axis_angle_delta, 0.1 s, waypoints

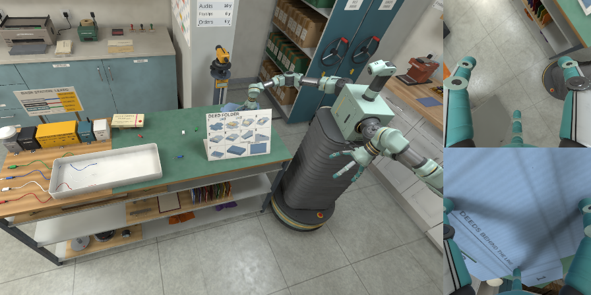R 577 -344 -1, 0 -1 -100, 28 -96 1, 142, tips 0 -104 131, 90 51 133, -89 51 134. L 273 415 339, 41 4 -91, 18 -98 3, 142, tips 0 82 147, 71 -41 147, -71 -41 147. Base. Camera 923 1046 1162, -8 -66 -74, -100 2 10

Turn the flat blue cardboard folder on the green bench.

right position: -2.1 -0.5 -0.5; rotation: 0.00 0.00 1.00 17.5; thumb: 0.0 0.7 0.4; index: 0.0 -0.1 0.0; middle: -0.1 0.2 -0.1
left position: 0.1 -0.1 0.1; rotation: 0.98 -0.21 0.02 0.1
base: 0.0 0.0 0.0
